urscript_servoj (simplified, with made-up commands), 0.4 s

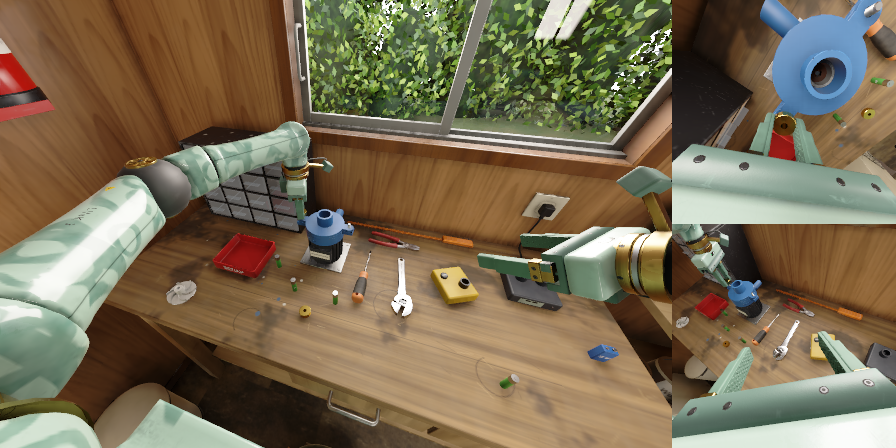R joints 60 64 -43 138 90 -76 -131, 436 -167 313, 58 52 -63, 67 -74 1, 91. L joints 90 31 -88 57 120 -107 173, 601 279 165, -1 0 -100, -92 -39 0, 27. Torso joints 391. Base. Head 17 41. Camera 129 25 576, 72 22 -66, 29 -96 0
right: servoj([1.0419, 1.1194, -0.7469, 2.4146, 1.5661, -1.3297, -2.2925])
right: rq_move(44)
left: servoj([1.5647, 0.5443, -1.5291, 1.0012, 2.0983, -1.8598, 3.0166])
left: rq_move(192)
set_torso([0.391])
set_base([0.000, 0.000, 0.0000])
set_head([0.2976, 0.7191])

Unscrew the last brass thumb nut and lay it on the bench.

right: servoj([1.0428, 1.1177, -0.7478, 2.4150, 1.5654, -1.3316, -2.2905])
left: servoj([1.5722, 0.6195, -1.4873, 1.1389, 2.1193, -1.9248, 2.7933])
left: rq_move(215)
set_base([0.000, 0.000, -0.0002])
